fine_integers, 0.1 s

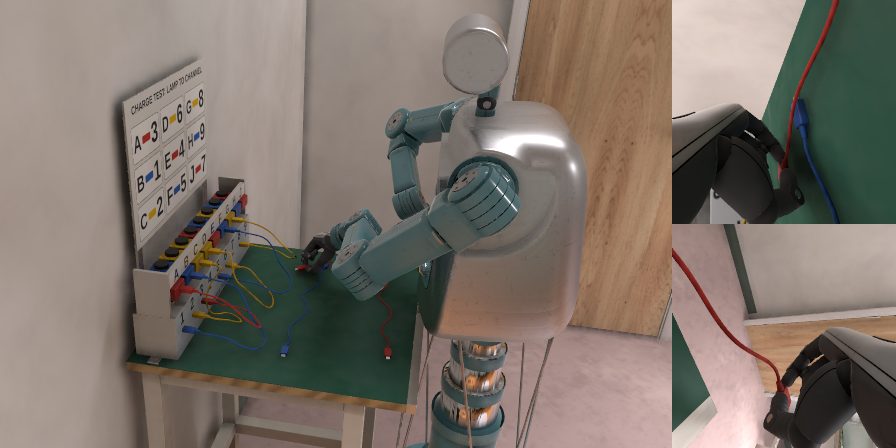R 112 -328 36, -57 -8 -82, 14 -99 0, 4, tips 18 34 106, 18 60 107, 7 45 62. L 445 -161 9, 57 30 -77, -47 88 0, 3, tips 18 -34 106, 18 -60 107, 6 -44 63. Base. Camera 155 1277 847, 13 -89 -43, -98 -17 5
11233,-32798,3583,29440,2041,-9356,369,1771,3362,10595,1817,5956,10746,674,4505,6175,44452,-16051,877,-5952,23842,2172,299,1761,-3389,10593,1828,-5979,10715,643,-4396,6309,0,0,0

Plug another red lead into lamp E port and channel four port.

11232,-32810,3580,29441,2039,-9354,0,1807,3976,10293,1903,5351,10438,671,4507,6165,44458,-16048,2157,-5955,23831,2178,0,1860,-4037,10244,2023,-5228,10367,643,-4494,6212,1,-1,0
